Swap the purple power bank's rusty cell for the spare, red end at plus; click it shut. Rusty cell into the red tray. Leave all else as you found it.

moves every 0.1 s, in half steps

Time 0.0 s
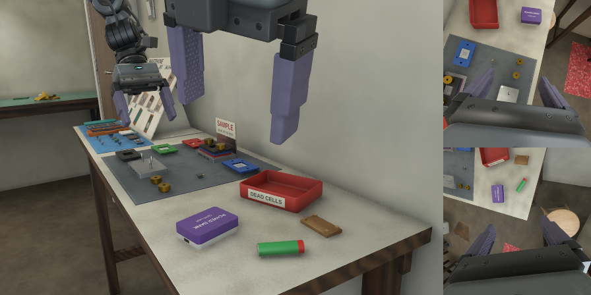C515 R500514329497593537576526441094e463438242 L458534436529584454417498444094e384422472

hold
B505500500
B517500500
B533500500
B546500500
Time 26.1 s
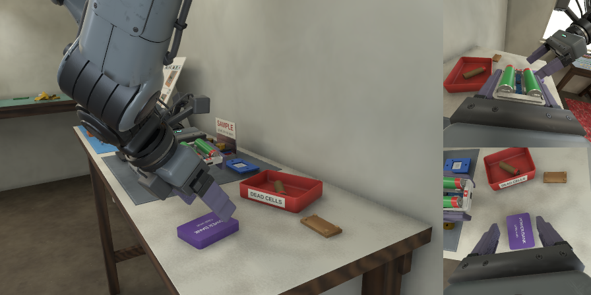C515 R491558377545579542568500426078e503449309 L489551402554521418417500445063e419458443

hold
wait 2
R501516498e486512495
R502530497e471522489
R500532497e470522490
R500526500500500500467e475516497
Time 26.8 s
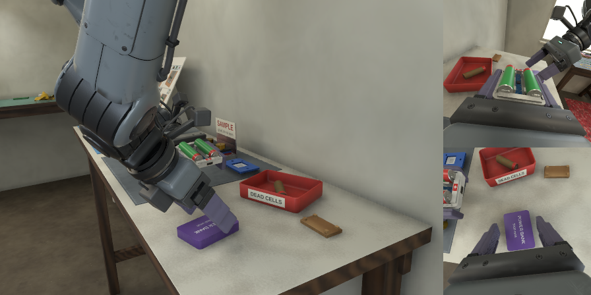C515 R491562377545579541567500426078e499452307 L489551403554521418417500445063e419458443

R500518500e484512501
R500512500
hold
hold
hold
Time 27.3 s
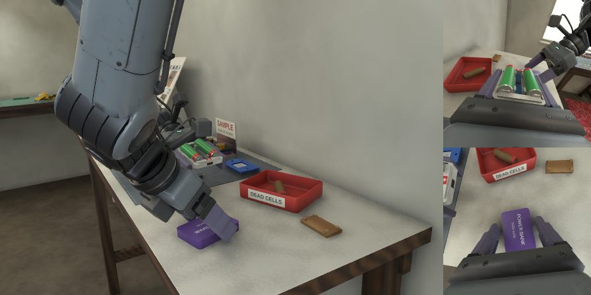C515 R491566377545579542567500426071e496454307 L489551402554521418417500445063e419458443

R500500500
hold
hold
R499482502501492498500e509494487
R498462503501480498500e522484469
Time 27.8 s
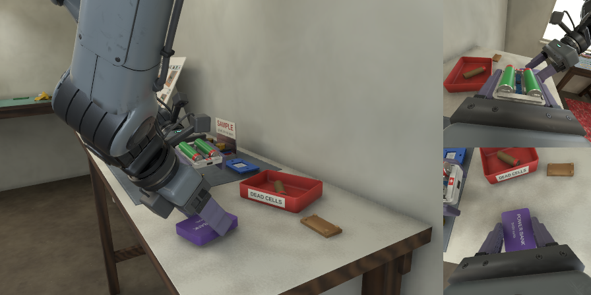C515 R490563377544578544571500429059e497453306 L489551403554521419417500445063e419458443

R499438504504462495500e539468450
R495418506506444495500e551454431
R492406514511432495500e557440425
R492404529512428497500e558432438
R490416555512426497500e557436477
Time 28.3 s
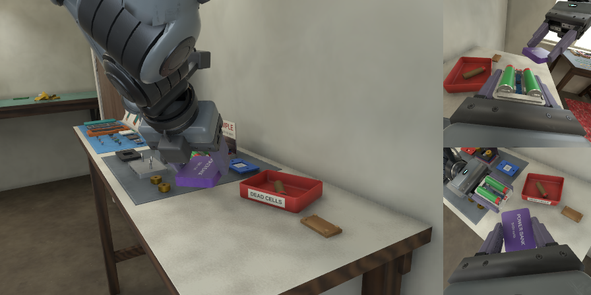C515 R489540382515573567598499479059e511440290 L489551402554521419417500445063e419458443

R488434578513424499500e556442526
R486462594512424501500
R486484597510426503500
R486502587508434503500
R490512567505446504500
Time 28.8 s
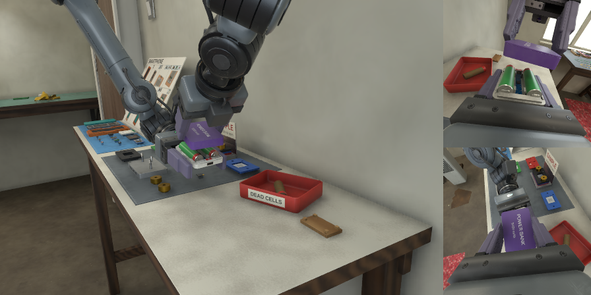C515 R485534405467565568590499544059e521430308 L489551403554521419417500445063e419458442

R493518540503466502500
R495518516502482501500
R495512504
hold
R500500500500500500500
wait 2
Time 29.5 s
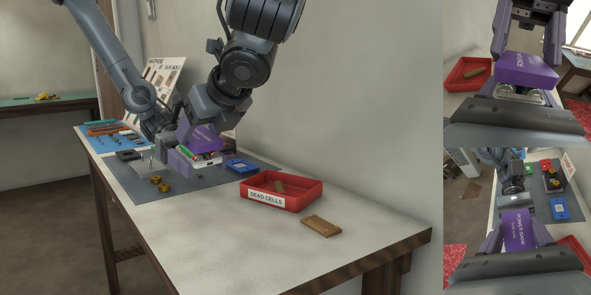C515 R484537409458564564583500555059e520431318 L489551402554521418417500445063e419458442

R502506501
R500512503
R498516503
R496518505
R498518503
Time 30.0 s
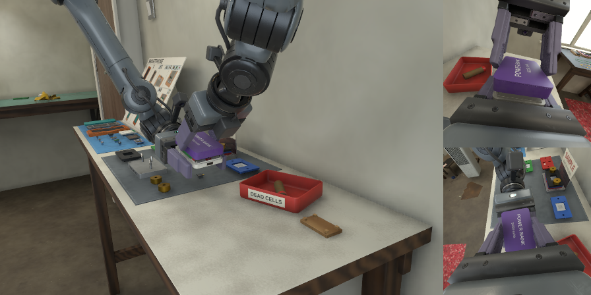C515 R484540410458564564583500555059e518434320 L489551402554521418417500445063e419458442

R498518503
R498520503
R496524502
R496528499
R497528498
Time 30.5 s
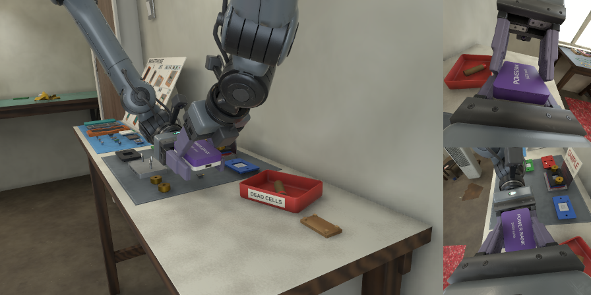C515 R483543411457562565583500555059e515437321 L488552404554522419417500444063e419458441

R500528497
hold
hold
hold
R505502494
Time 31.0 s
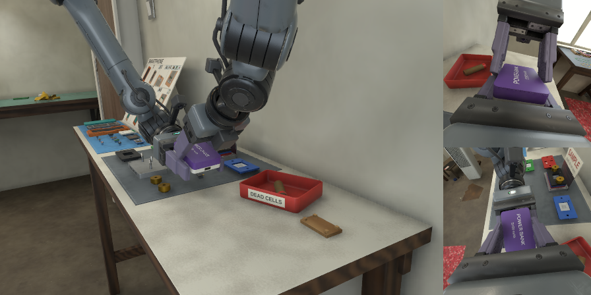C515 R483544411456562565583500555059e514437322 L488552404554522419417500444063e419459441

R508486493 L509488491500502497515
R507486498
L499502502502500501500
hold
hold
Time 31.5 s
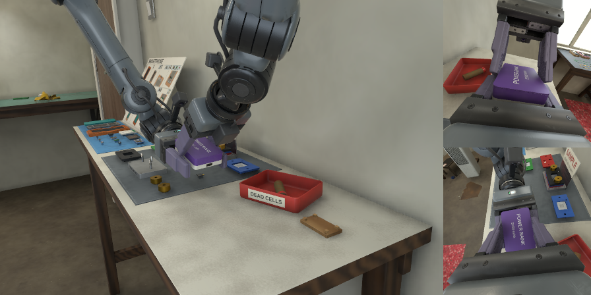C515 R483542410458564564584500555059e516435321 L489550402554520418417500445076e419458442

hold
L498500506
L483494527
R501500498500502500500 L465486554500500500516
R507504490500512500500 L450478575
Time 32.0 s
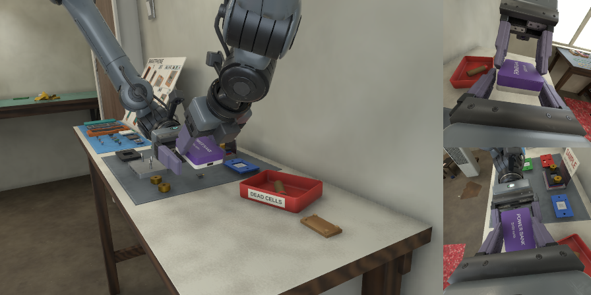C515 R484542410458564564584500555059e517435320 L485549408554521418417500445092e415457449

R515508476498524499500 L447468580
R518518459494542498500 L453448567500500500500
R518524451491560499500 L463434550
R514528443490572497500 L475444534
R513532435488576499500 L487462518
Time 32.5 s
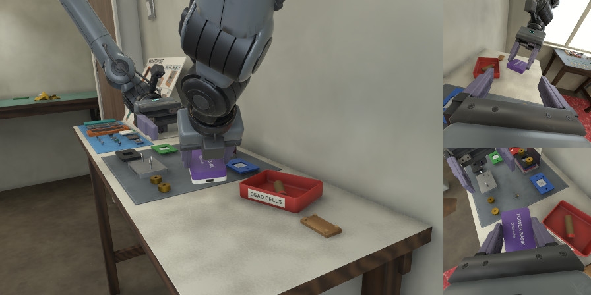C515 R488547399491569571599500512059e512441304 L474536425554521419417500445094e400445472

R511534431489578502500e446544448 L495482506
R508536431489578502500e440546464
R506538435490576503500
R503540438490574503500
R503540452492562504500
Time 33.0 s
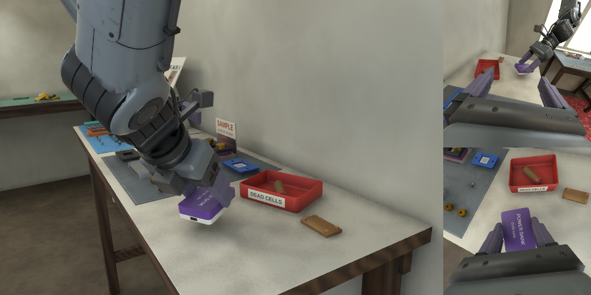C515 R490557381536577553582500443059e495453294 L473533426554521418417500445094e398444474

R501534471495546504500
R502526487498526503500
R501518496499510502519
R500510500
hold
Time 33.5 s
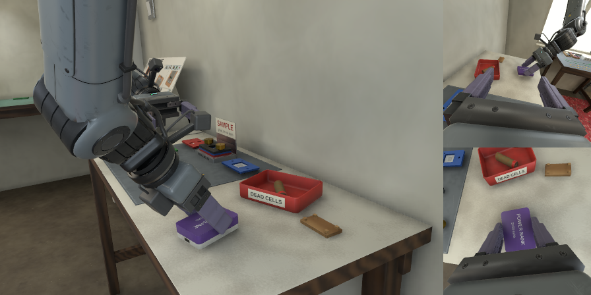C515 R491564377545579542567500426059e487458296 L473533426554521418417500445094e398444474

R499502502500500500500
hold
hold
hold
hold
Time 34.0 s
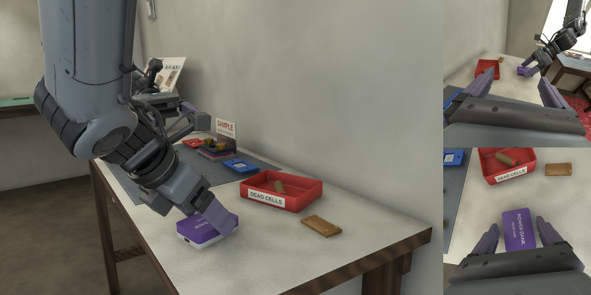C515 R491564377545579541567500426078e487458296 L473534426554521418417500445094e398444474

R500476500
R497452498500500500516
R489430487
R478416479
R474416474
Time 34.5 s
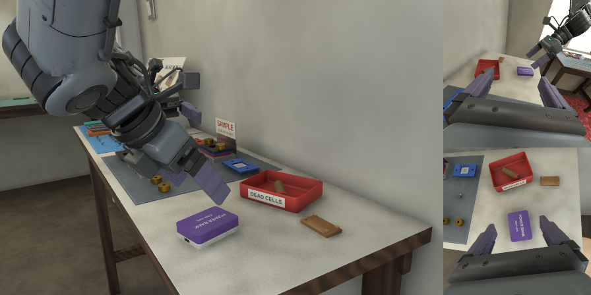C515 R487547374545579541567500426094e493454289 L473534426554521418417500445094e398444474

R476426475
R479446482
R485464489
R495482494
hold
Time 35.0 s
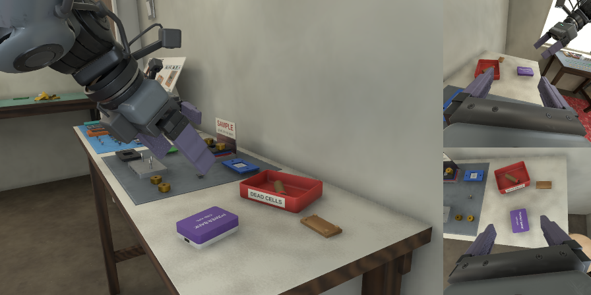C515 R483536370545579541567500426094e496450285 L473534426554521418417500445094e398444474

hold
hold
hold
hold
hold
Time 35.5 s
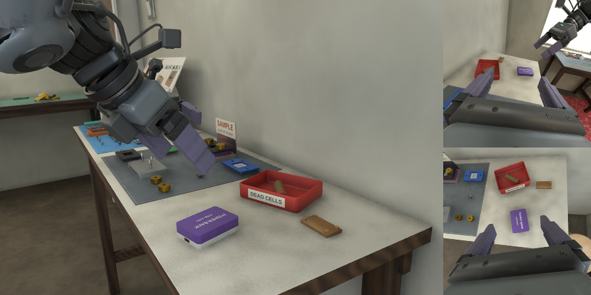C515 R483536370545579541567500426094e496450285 L473533426554521418417500445094e398444474

hold
hold
hold
hold
hold
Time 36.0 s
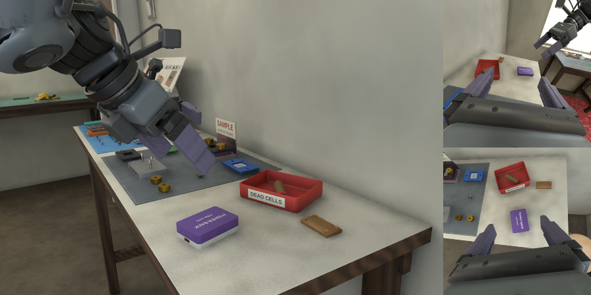C515 R483536370545579541567500426094e496450285 L473533426554521418417500445094e398444474

done
